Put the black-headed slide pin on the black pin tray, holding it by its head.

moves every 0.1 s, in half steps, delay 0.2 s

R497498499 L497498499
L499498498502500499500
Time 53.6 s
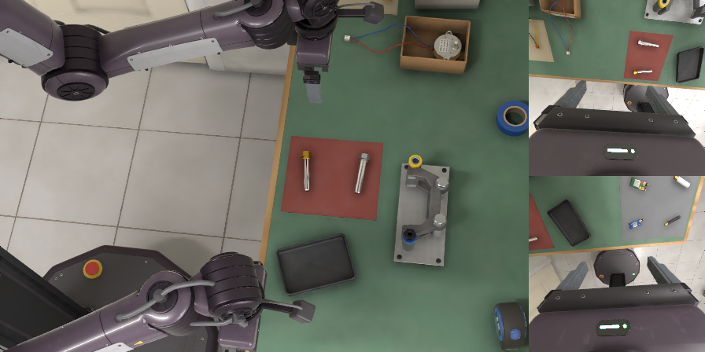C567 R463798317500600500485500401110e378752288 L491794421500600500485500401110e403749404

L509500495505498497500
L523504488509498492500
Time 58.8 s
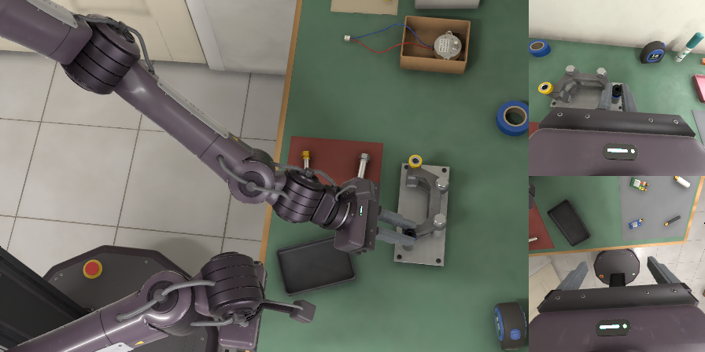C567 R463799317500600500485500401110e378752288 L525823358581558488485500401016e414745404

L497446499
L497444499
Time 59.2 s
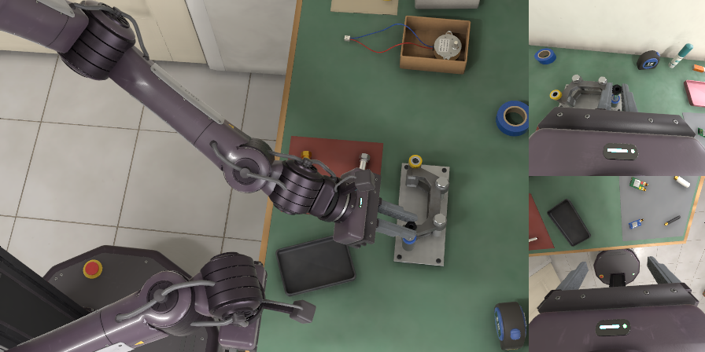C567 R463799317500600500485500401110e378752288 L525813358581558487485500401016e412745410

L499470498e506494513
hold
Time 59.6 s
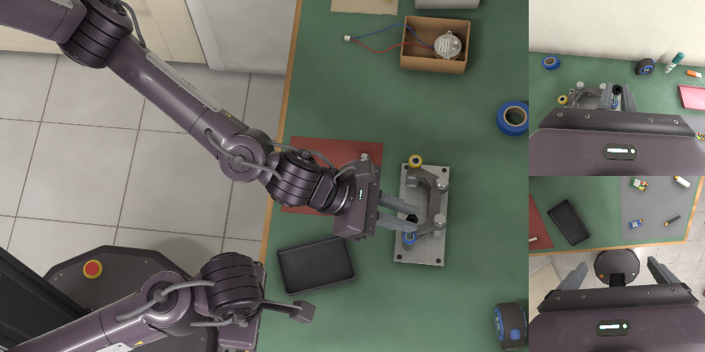C567 R463799317500600500485500401110e378752288 L525806358581558487485500401016e411744414

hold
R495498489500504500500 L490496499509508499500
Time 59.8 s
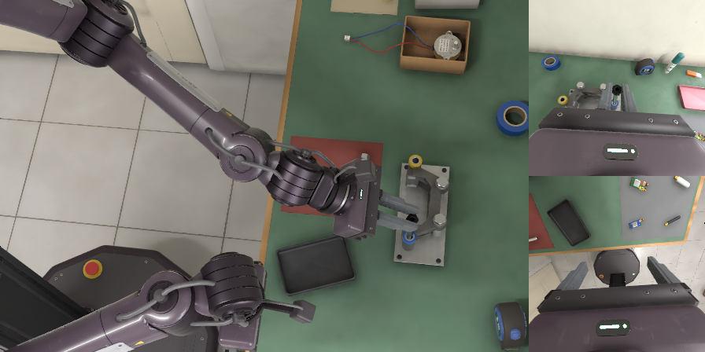C567 R463799317500600500485500401110e378752288 L525806358581558487485500401016e412744415

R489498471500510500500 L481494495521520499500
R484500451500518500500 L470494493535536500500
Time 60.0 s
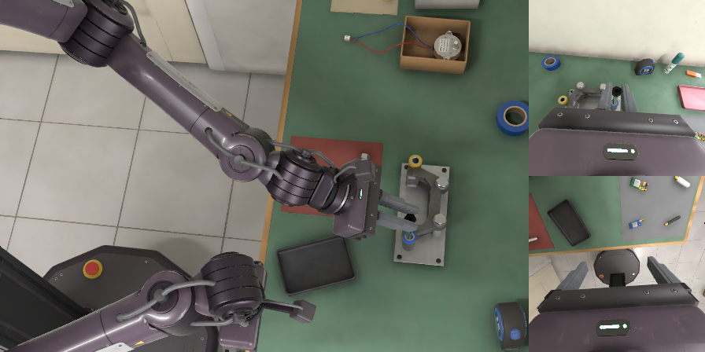C567 R463798317500600500485500401110e378752288 L525805358581558487484500401016e412744415

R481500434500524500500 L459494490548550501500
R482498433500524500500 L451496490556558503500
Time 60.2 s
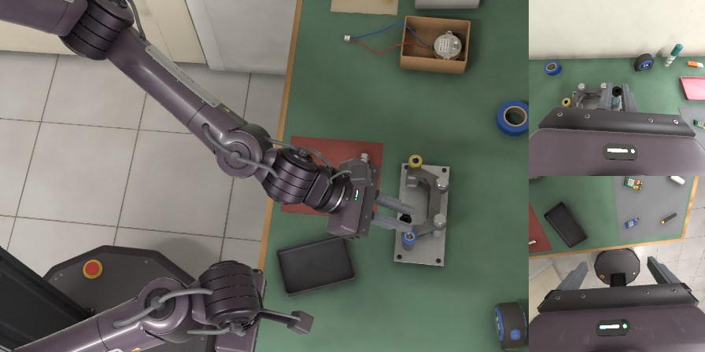C567 R462798313500600500480500402110e376752287 L523805357579559485474510404016e412743417

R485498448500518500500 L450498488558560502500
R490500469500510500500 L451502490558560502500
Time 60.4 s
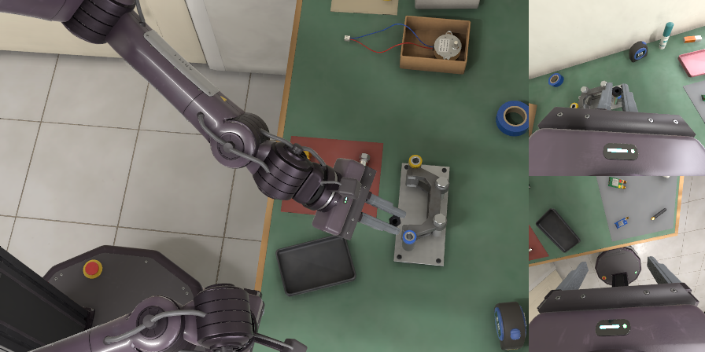C567 R460798306500600500471500404110e373753286 L518805356575563481455528415016e412741423

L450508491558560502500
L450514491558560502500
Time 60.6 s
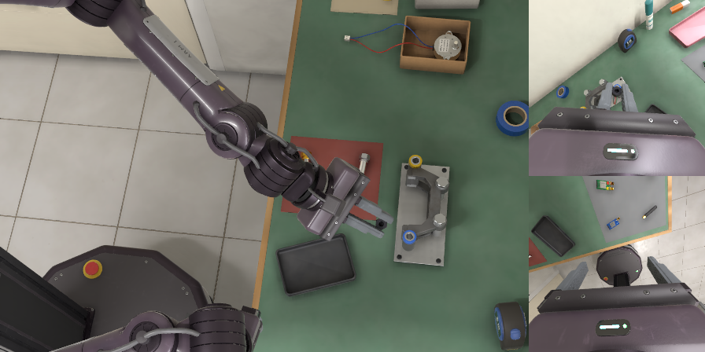C567 R459798301500600500465500406110e371753284 L513805355570568479438545436016e414737428

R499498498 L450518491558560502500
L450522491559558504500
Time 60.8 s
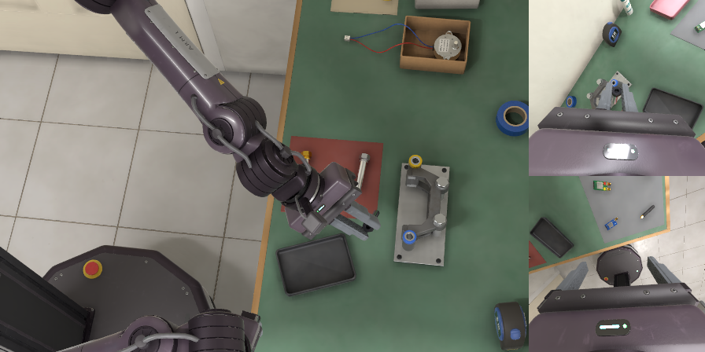C567 R459799300500600500465500407110e370753284 L507806354565573479426556463016e417734431

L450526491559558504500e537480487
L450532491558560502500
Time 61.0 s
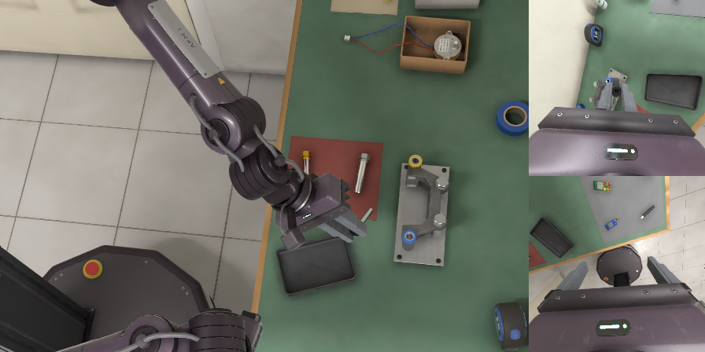C567 R459798300499600500465500406110e370753284 L502809354560578481420560494016e420732432

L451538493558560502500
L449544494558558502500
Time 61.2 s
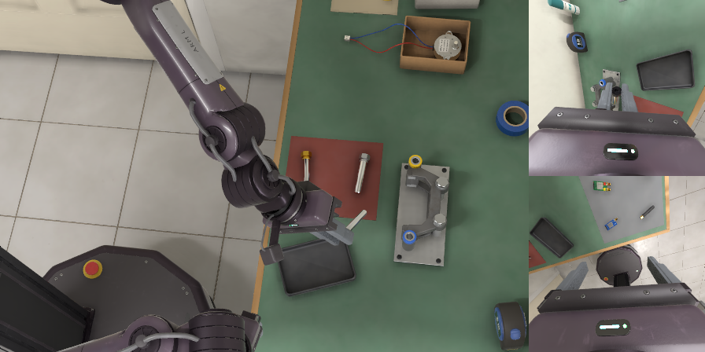C567 R459798300500600500465500406110e370753284 L497812353556582486422557525016e423729431

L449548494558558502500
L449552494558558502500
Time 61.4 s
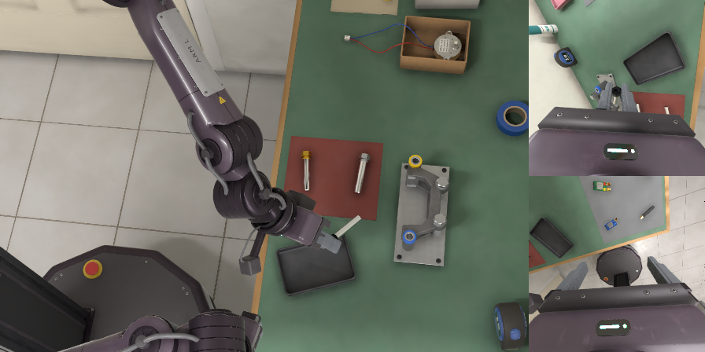C567 R459798300500600500465500406110e370753284 L491817352553585492431548554016e427728428

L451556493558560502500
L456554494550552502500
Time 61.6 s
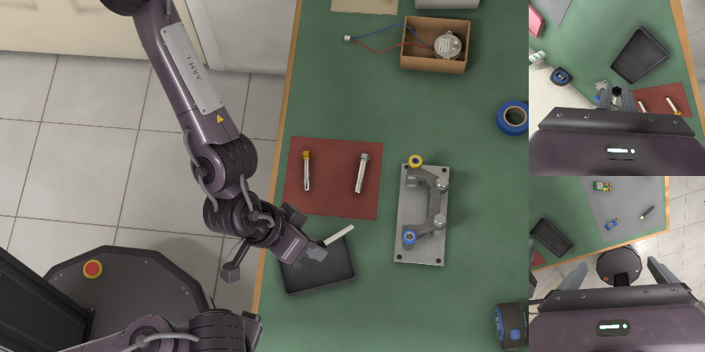C567 R459798300500600500465500406110e370753284 L486823351551586500446533577016e430728424

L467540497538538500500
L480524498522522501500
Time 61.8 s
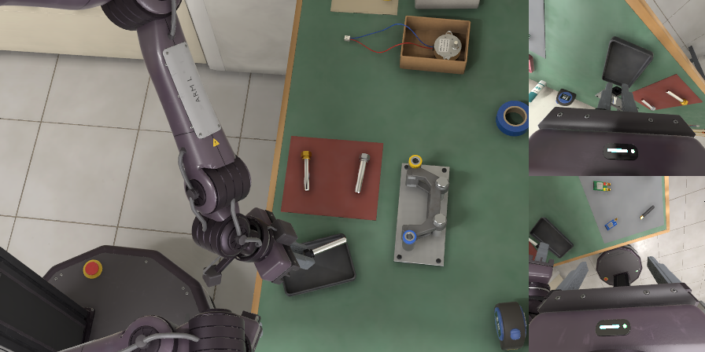C567 R459798300500600500465500406110e370753284 L481829351551586507465514593016e433728418

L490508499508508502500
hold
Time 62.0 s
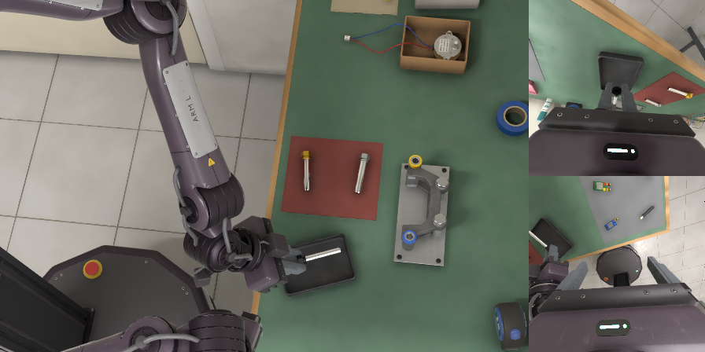C567 R459798300500600500465500406110e370753284 L478833350552585511477502597016e434729412

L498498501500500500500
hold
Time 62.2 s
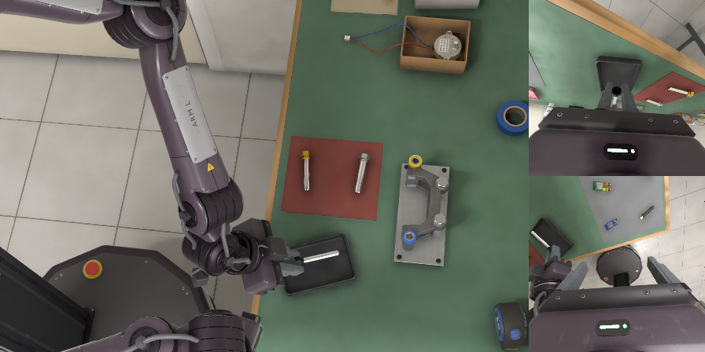C567 R459798300500600500465500406110e370753284 L478834350552585512478500598016e434729410

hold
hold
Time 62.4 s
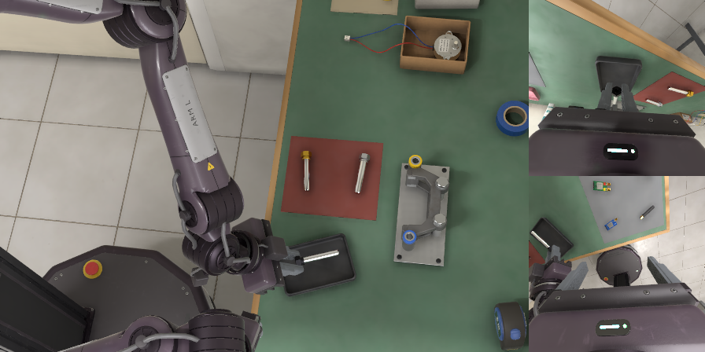C567 R459798300500600500465500406110e370753284 L478834351552585512479500598016e434729410

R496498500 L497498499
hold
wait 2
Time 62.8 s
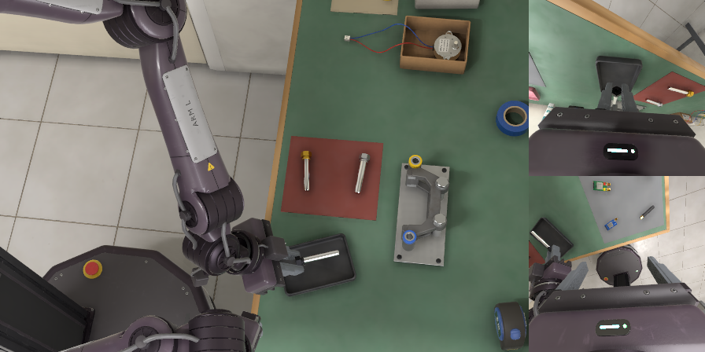C567 R459798300500600500465500406110e370753284 L478834350552585512478500598016e434729410

L498514501
L498528501
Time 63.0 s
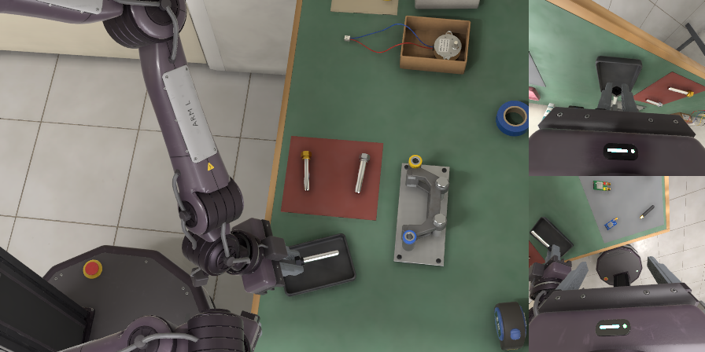C567 R459798300500600500465500406110e370753284 L477834350552585512478500598016e434729410

L500532500
L500530500499502498500
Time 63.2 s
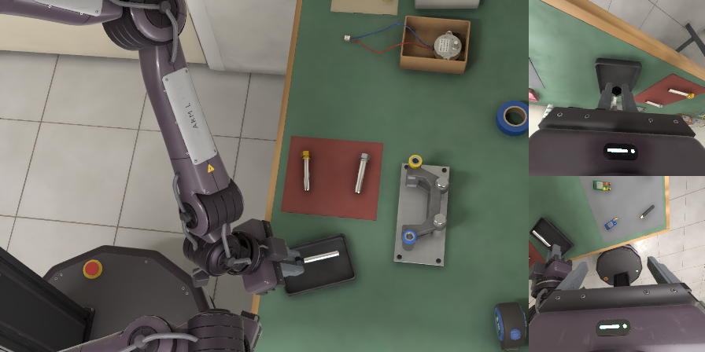C567 R459798300500600500465500406110e370753284 L477836351552585512478500598016e434730410

L498522501
L497512502
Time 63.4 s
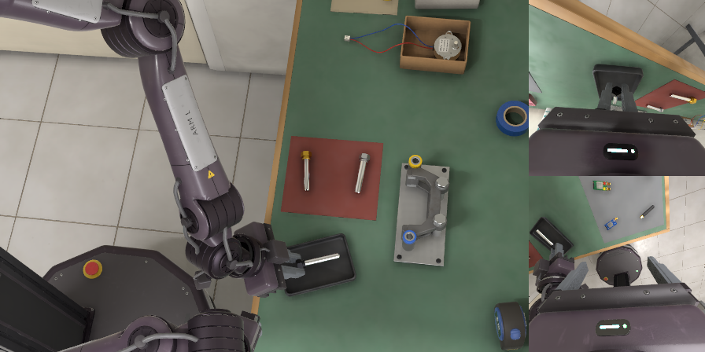C567 R459798300500600500465500406110e370753284 L478840351552585512479500598016e433731407

L498504501
hold
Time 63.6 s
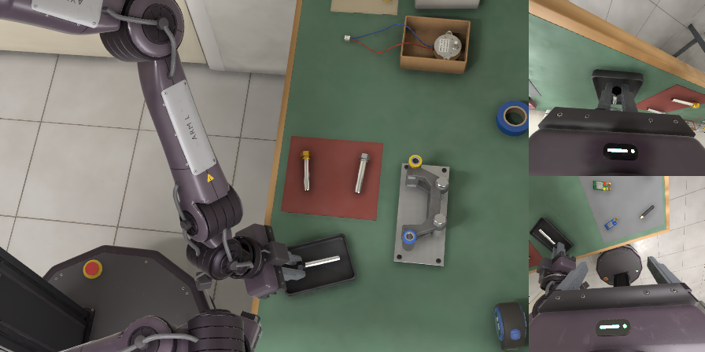C567 R459798300500600500465500406110e370753284 L478842351552585511479500598016e433731406

hold
L497498499500500500525
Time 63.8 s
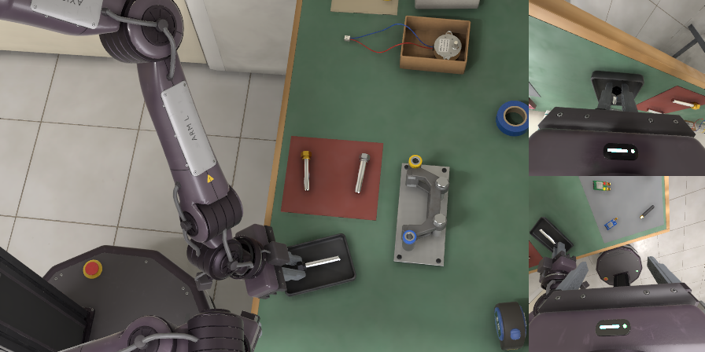C567 R459798300500600500465500406110e370753284 L478843351552585511479500598016e433732405

hold
hold
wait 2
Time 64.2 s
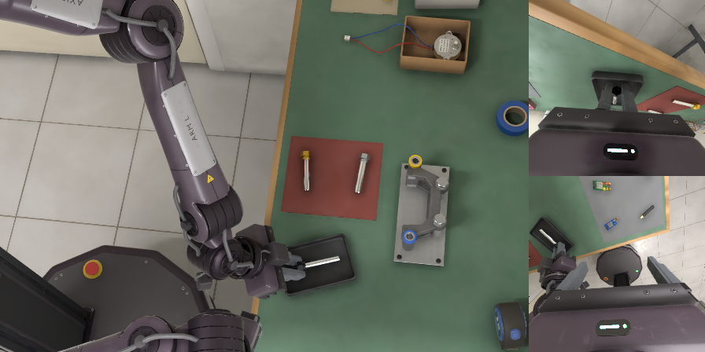C567 R459798300500600500465500406110e370753284 L478843351552585511479500598017e433732405

hold
L498496501
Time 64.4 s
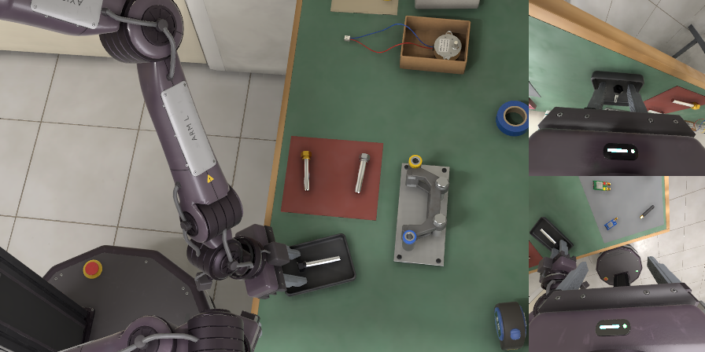C567 R459798300500600500465500406110e370753284 L478843351552585511479500598041e433732405

L497482499
L494462499
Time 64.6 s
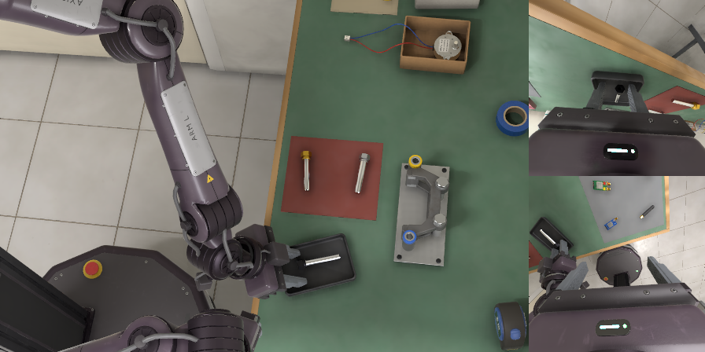C567 R459798300500600500465500406110e370753284 L478843351552585511479500598041e433732405

L490440499
L487424498
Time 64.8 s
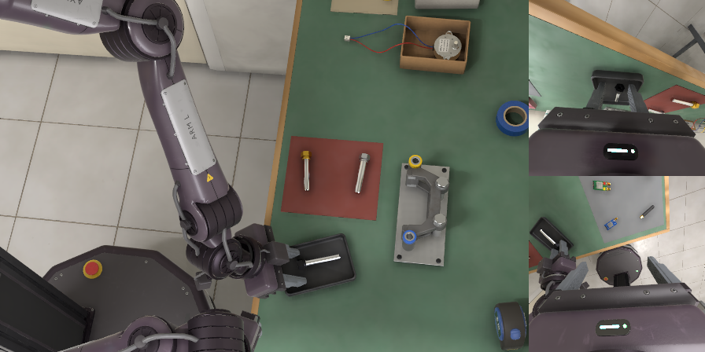C567 R459798300500600500465500406110e370753284 L477841351552585511479500598041e433731406

L487418498
L489420497
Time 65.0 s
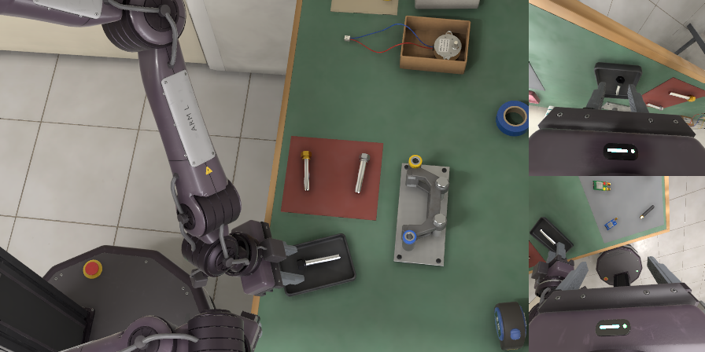C567 R459798300500600500465500406110e370753284 L476835350552585511479500598041e434729410

L492434498
L493454500
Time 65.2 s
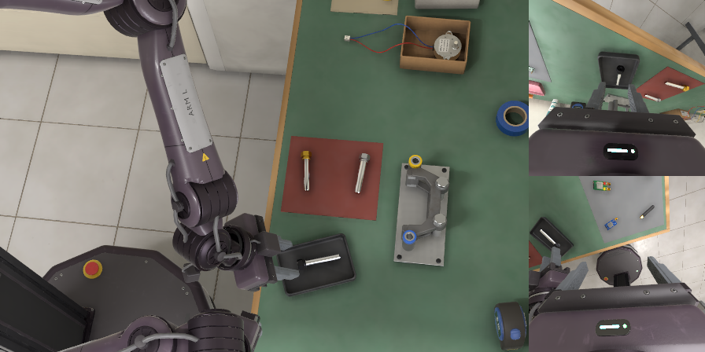C567 R459798300500600500465500406110e370753284 L475826350552585510479501598041e434727415

L496476500
hold
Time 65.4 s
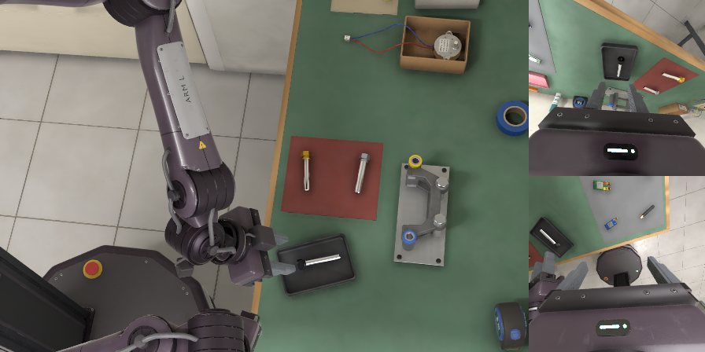C567 R459798300500600500465500406110e370753284 L474818350552585510479501598041e433727419

hold
hold
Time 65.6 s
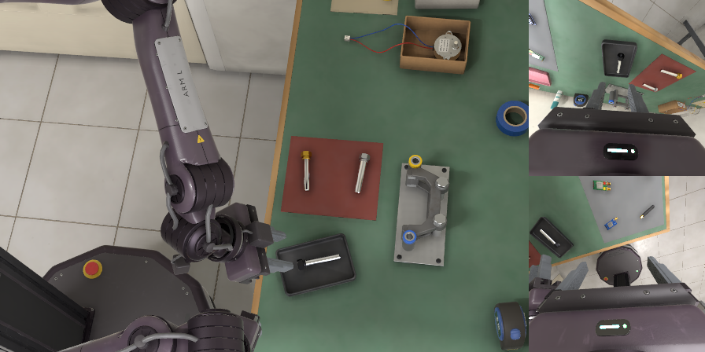C567 R459798300500600500465500406110e370753284 L474815350552585510479501598041e433727420

hold
hold
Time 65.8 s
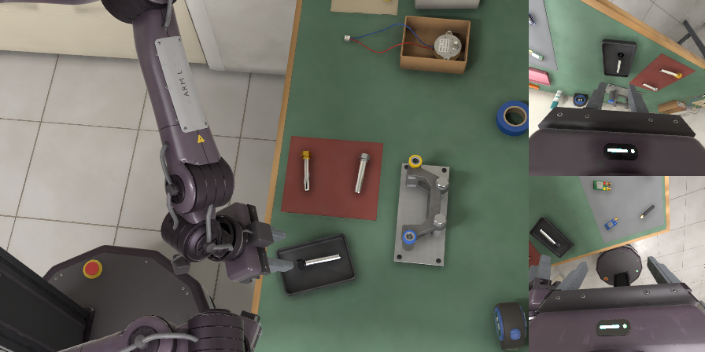C567 R459798300499600500465500406110e370753284 L474815350552585511479500598041e433727420

hold
hold
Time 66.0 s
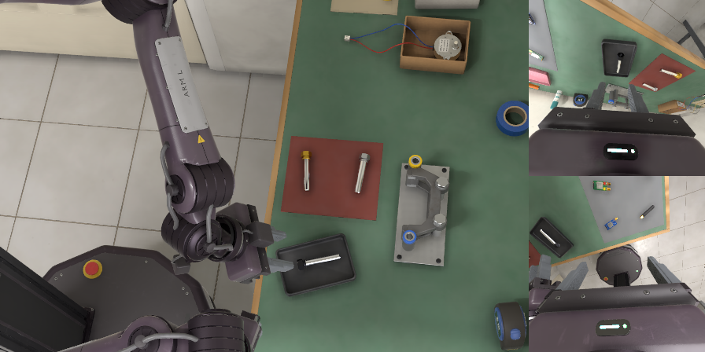C567 R459798300500600500465500406110e370753284 L474815350552585511479500598041e433727420

hold
hold
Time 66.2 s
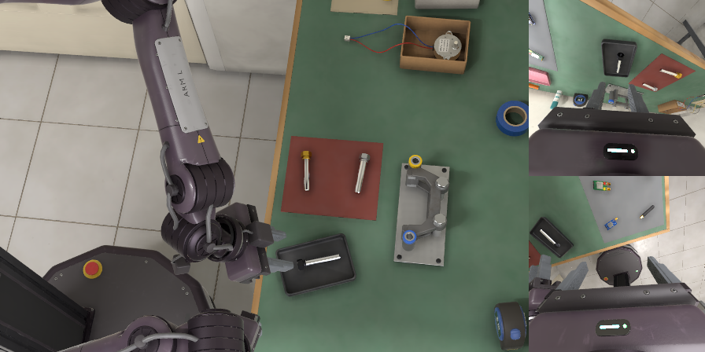C567 R459798300500600500465500406110e370753284 L474815350552585511479500598041e433727420

hold
hold
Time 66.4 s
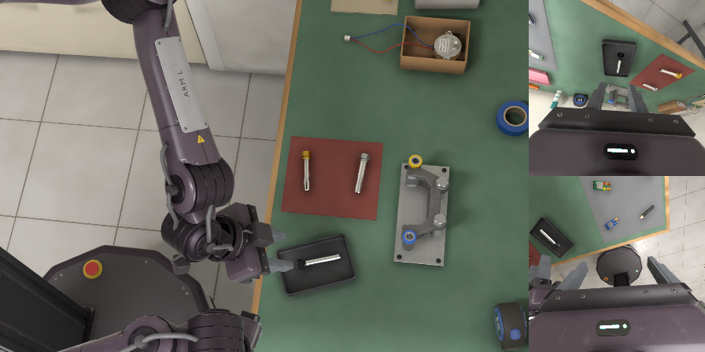C567 R459798300500600500465500406110e370753284 L474815350552585511479500598041e433727420

done
